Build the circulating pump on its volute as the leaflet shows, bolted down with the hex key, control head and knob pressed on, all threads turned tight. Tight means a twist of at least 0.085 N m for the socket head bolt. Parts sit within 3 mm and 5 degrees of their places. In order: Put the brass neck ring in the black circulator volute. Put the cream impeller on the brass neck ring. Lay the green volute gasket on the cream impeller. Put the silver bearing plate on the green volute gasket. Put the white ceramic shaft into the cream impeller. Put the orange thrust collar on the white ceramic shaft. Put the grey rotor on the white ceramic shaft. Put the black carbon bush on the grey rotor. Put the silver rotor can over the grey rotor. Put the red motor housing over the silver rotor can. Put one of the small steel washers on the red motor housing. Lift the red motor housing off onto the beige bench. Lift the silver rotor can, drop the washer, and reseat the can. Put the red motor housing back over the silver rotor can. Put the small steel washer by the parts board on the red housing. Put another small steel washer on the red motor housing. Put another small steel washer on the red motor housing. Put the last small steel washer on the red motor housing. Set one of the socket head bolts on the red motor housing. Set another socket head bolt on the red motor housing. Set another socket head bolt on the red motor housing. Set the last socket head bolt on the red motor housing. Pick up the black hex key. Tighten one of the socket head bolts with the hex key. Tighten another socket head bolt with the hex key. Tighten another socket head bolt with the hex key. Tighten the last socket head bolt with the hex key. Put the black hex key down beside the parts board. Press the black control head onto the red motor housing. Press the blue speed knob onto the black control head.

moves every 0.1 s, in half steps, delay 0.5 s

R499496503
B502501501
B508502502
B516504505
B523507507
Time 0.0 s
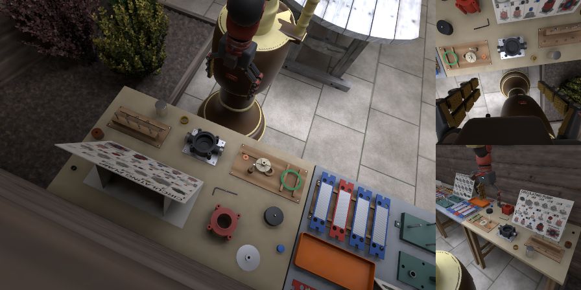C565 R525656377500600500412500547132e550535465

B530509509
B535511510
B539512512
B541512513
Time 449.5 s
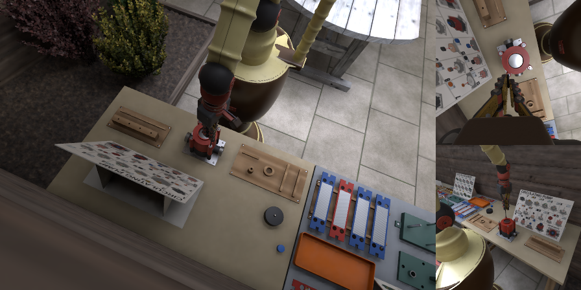C565 R512682346501600499572500570003e539539417

R499498503
hold
R499496503
R499492503500494500500
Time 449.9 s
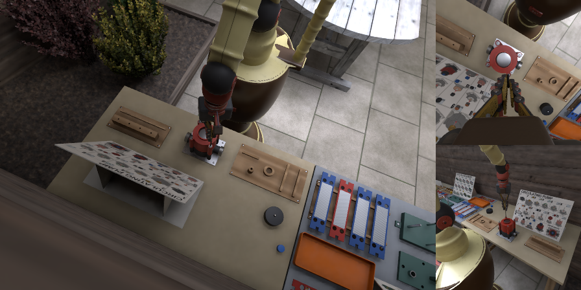C565 R513682346501600499600499509003e540539417

R499486503500484500500
R497486504500462500500
R496492502500436500500
R494498501500408500500
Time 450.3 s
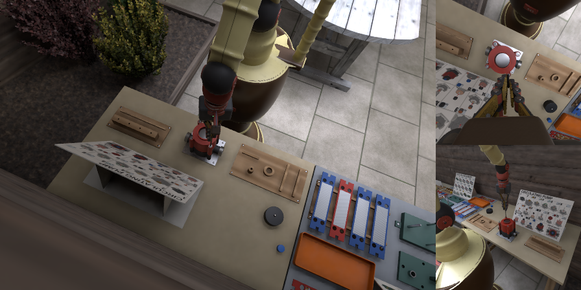C565 R513682346501600499600500506003e540539417

R493498499500388500500
R495498498500380500500
R495496498498380501500
R496496497498378501500
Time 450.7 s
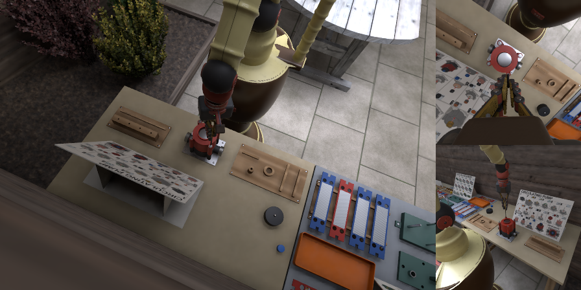C565 R513680346501600499597500525003e540538418

R497496499500378500500
R499498498501378502500
R501498497500378500500
R503498496500378500500
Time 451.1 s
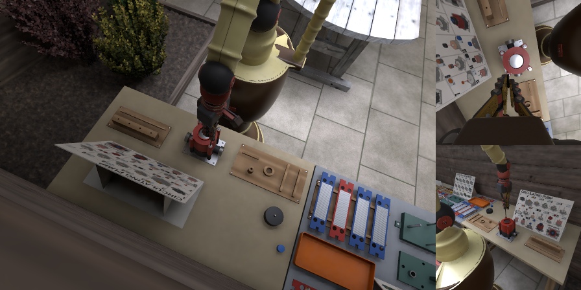C565 R512680345501600500550500587003e539539417

R503496496500378500500
R502496499500378500500
R504496500500378500500
R505498502498378501500
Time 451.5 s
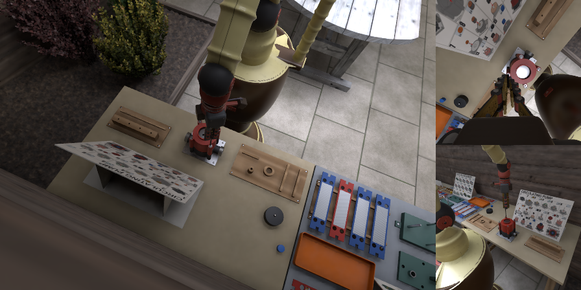C565 R511680345501600500465500594003e539539416

R505498502498378501500
R505498504500378500500
R503496505500378500500
R503496505500380500500
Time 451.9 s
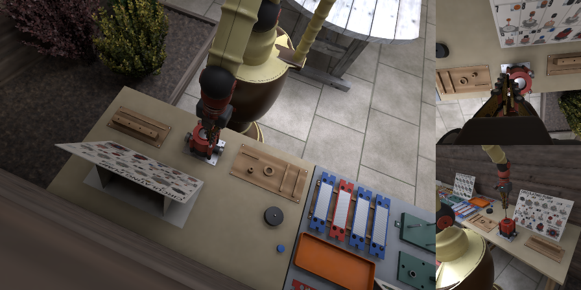C565 R512680344501600501406500533003e539539415

R502496508498380501500
R503498510498378501500
R501498511500378500500
R499498507501378502500
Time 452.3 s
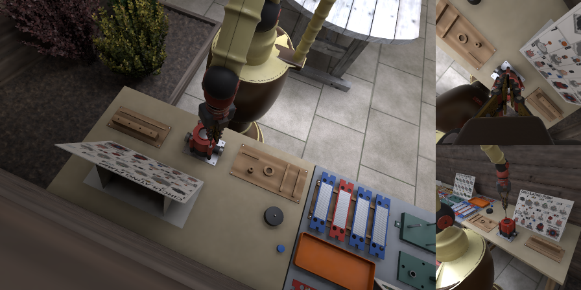C565 R513680344500600501415500448003e540539415

R497496506501380502500
R497496506500396500500
R497496506500418500500
R498502505498452501500
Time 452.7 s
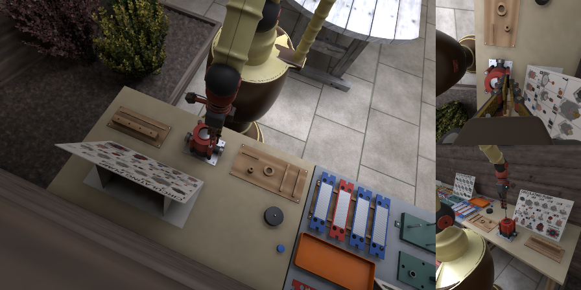C565 R514680345499600500485499401003e540539417

R499508503
hold
R498502501500500500500
hold
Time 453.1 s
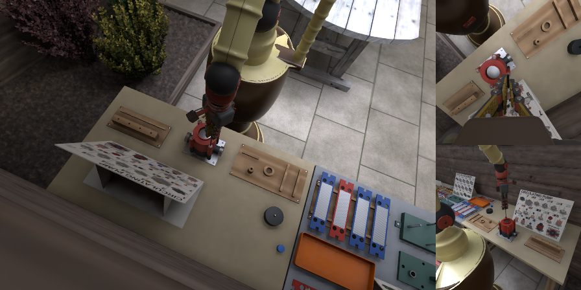C565 R514680346499600500560500420003e541539418

hold
R499498503497532499500
R500498500497566499500
R501498497500594500500
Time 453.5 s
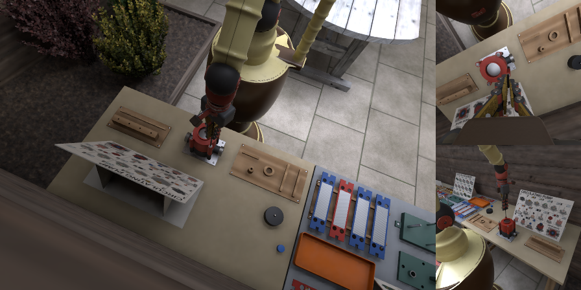C565 R514682346499600499571500429003e540539417

R500498496500612500500
R498498496500622500500
R496498497497622499500
R496498497498622501500
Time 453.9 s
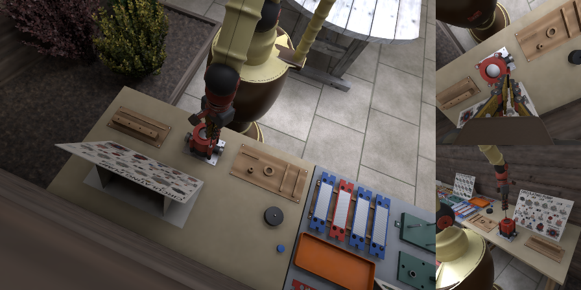C565 R514682346500600499560499420003e540539417

R495498498498624501500
R495498498500624500500
R493498499500624500500
R492498502498624501500
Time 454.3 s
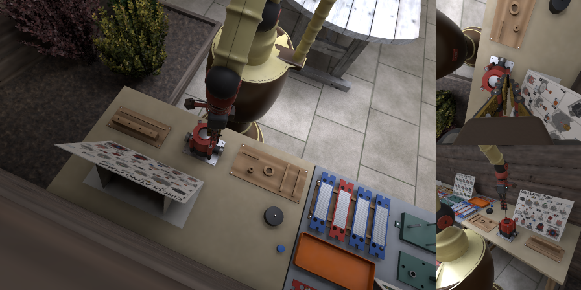C565 R514682345499600501484500401003e540539416

R493498504498624501500
R493498504498622501500
R493498504500622500500
R494498506500624500500
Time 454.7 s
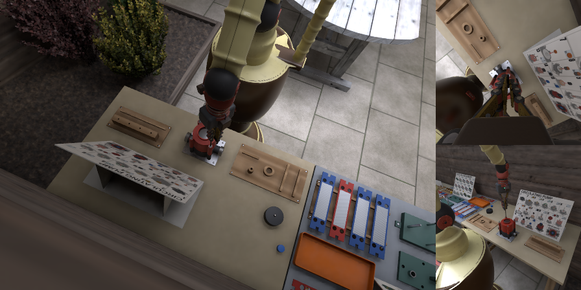C565 R513682344500600501413501450004e540540415

R495498507498618501500
R495498507498590501500
R497498506498562501500
R497498504501546502500
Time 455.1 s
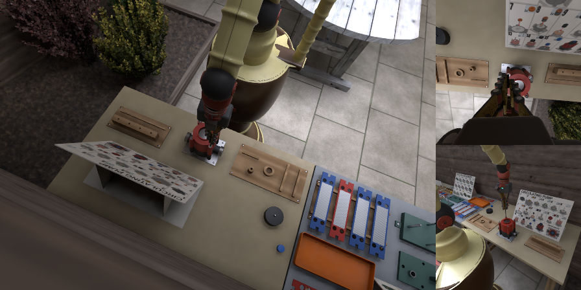C565 R512682344501600501407500536004e539540414

R497498504501542502500
R498498505500540500500
R497498506498542501500
R498498505498542501500
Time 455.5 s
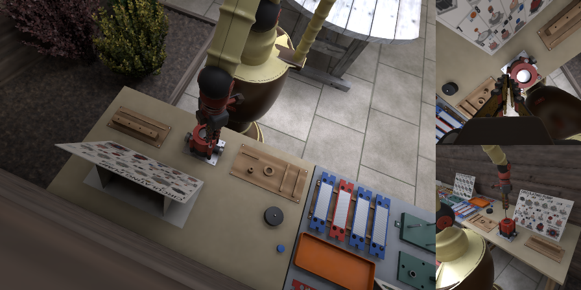C565 R511682344502600500455501589004e538540415

R498498505501542502500
R498498505501540502500
R499498503500492500500
hold
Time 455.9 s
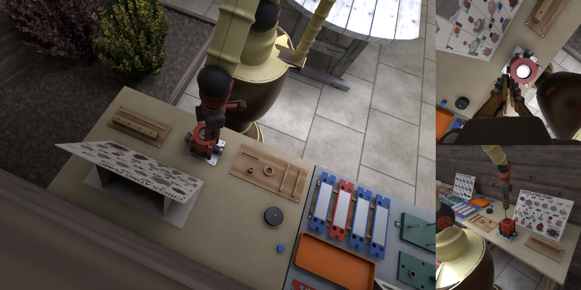C565 R511682345502600500483500599004e538540415

hold
hold
hold
R497498504500516500500
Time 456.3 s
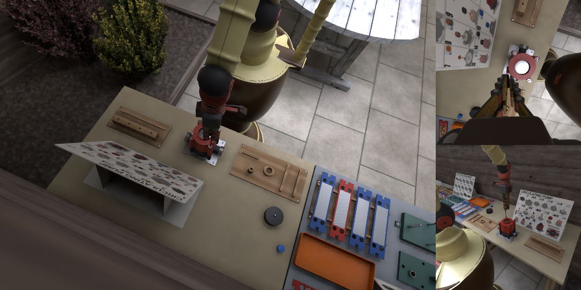C565 R511682345502600500510500600004e539540415

R497498504500532500500
R498498505500538500500
R498498505500538500500
R498498505500540500500
R498498505500540500500
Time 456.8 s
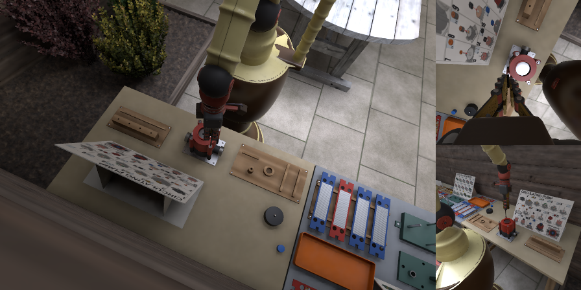C565 R511682345502600500498500600004e539540415

R500498504501530502500
R499498503501520502500
R499498503501516502500
R497498504498516501500
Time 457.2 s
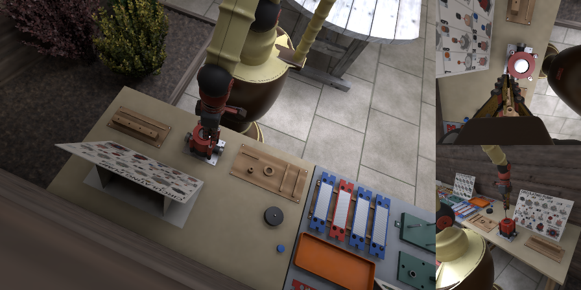C565 R511682345502600500522500597004e539540416

R497498504498514501500
R497498504500514500500
R499498503500514500500
R499498503500514500500
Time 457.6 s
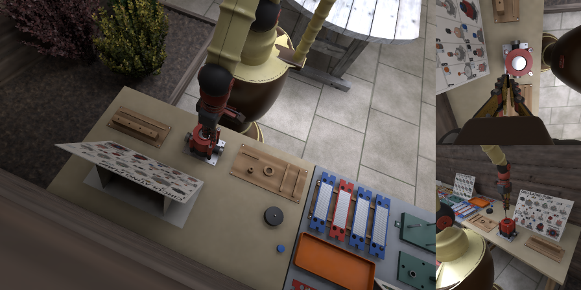C565 R512682345502600500542500591004e539539416

R500498504498514501500
R500498504498516501500
R499498503500516500500
R499496503500498500500
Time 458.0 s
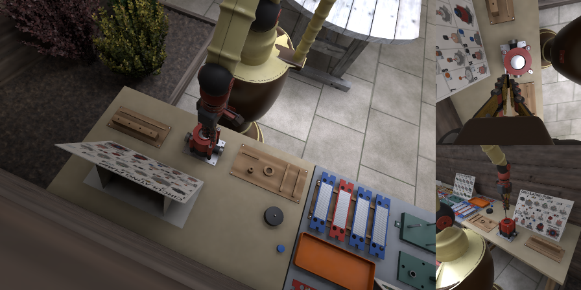C565 R512682346502600499551500586004e539539416

hold
hold
hold
hold
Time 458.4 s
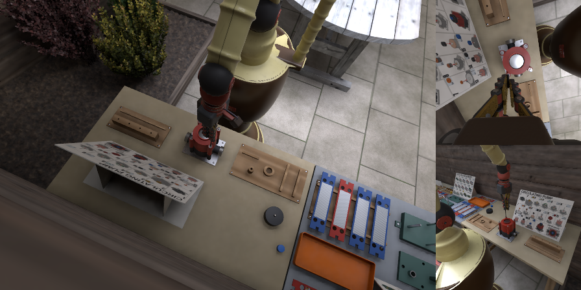C565 R512682346501600499559500581004e539539417

hold
R498494501502498499500
R498488501
R499482503500494500500
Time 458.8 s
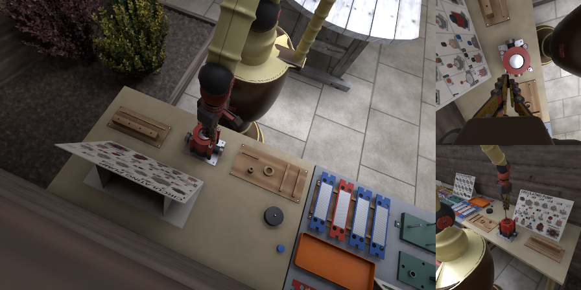C565 R512682346501600499558500581004e539539417

R497478504498474501500
R496480505500446500500
R490486503500416500500
R487494500500392500500
R485498501500382500500
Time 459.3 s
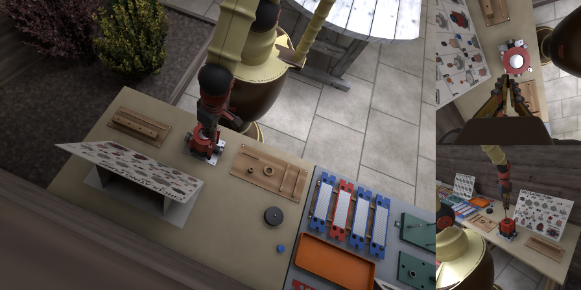C565 R512681345502600500557499582004e539539416

R484498504500380500500
R483498507500382500500
R481496508499382503500
R481496508499380503500
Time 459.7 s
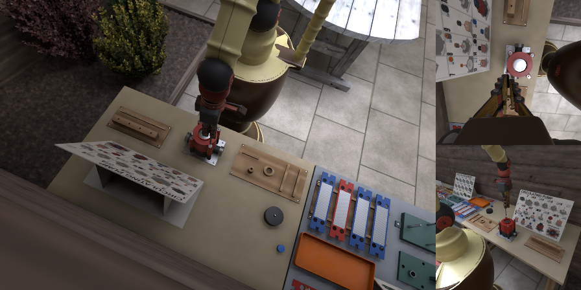C565 R510678346501600500515500599004e539538418

R482496509501380502500
R481498510500380500500
R481498512500380500500
R482498514500380500500
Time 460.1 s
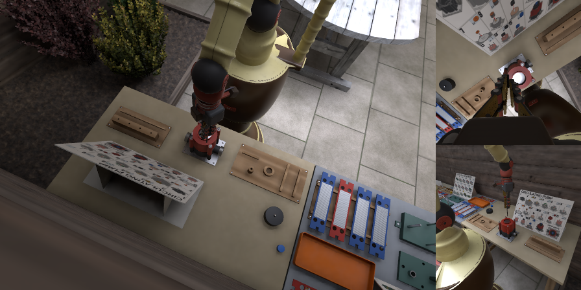C565 R507678346502600501435500576004e538539417

R482496514501380502500
R482496514501380502500
R483496516501380502500
R483498516500380500500
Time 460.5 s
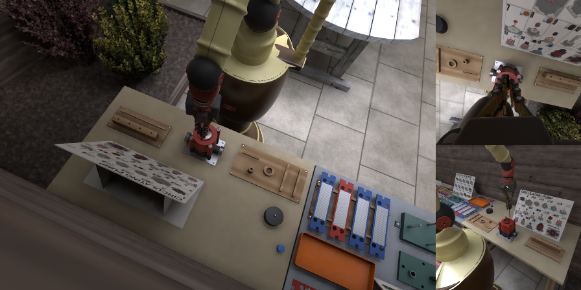C565 R503678347500600501400500500004e537539417

R483498516500380500500
R485498515500380500500
R489496513500384500500
R492496511500402500500
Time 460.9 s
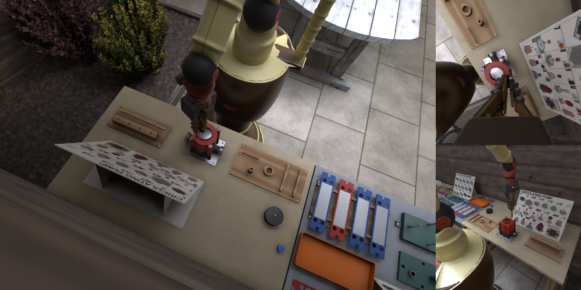C565 R500678350499600501435500424003e537539419

R495496507498426501500
R496498505498458501500
hold
hold
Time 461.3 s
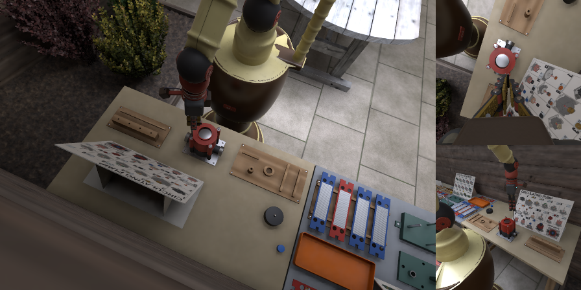C565 R497678352499600500516500401003e536538420

hold
hold
hold
hold
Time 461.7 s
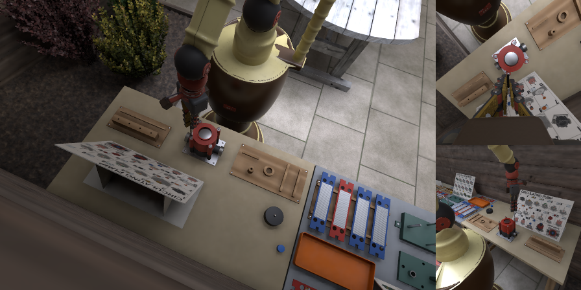C565 R496678353499600499557500418003e536538421

R503500501
R504502498
R502504499
R500504500
R501506502
R499508503
hold
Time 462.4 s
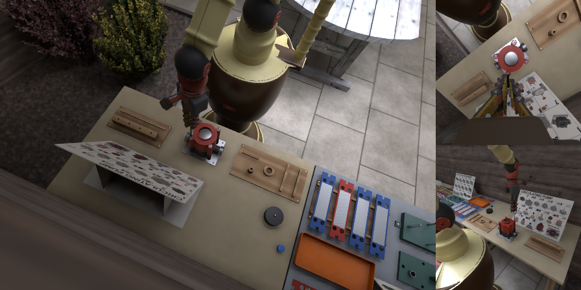C565 R496678353499600499557500418003e536538421

R499504503
hold
hold
R499500503
